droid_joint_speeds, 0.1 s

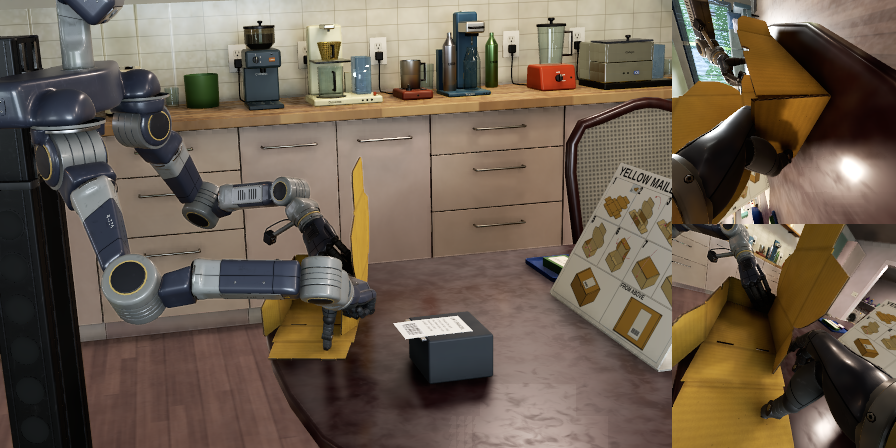R joints 45 53 -60 55 103 -80 -70, 540 -188 786, -9 42 -90, 39 85 36, 65, tips 17 -10 123, 15 97 126, 6 44 74, -10 40 66, -21 39 60. L joints 60 41 -86 99 57 -49 -78, 522 111 779, 68 2 -73, 1 100 4, 5, tips 14 -38 122, 21 -57 123, 4 -58 123, -12 -58 120, -28 -60 109. Torso joints 486. Base. Camera 700 -1775 1368, -10 97 -24, 99 9 -4

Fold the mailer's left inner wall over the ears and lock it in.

[-0.02, 0.01, 0.01, -0.03, 0.01, 0.00, -0.01, 0.34, 0.000, 0.000, 0.000, 0.000, 0.000, 0.000, 0.000, 0.000, 0.000, 0.000, 0.000, 0.000, 0.000, 0.000, 0.000, -0.13, 0.02, 0.00, -0.07, -0.19, -0.05, 0.11, 1.00, 0.000, 0.000, 0.000, 0.000, 0.000, 0.000, 0.000, 0.000, 0.000, 0.000, 0.000, 0.000, 0.000, 0.000, 0.000, -0.001, 0.000, 0.000, 0.00]
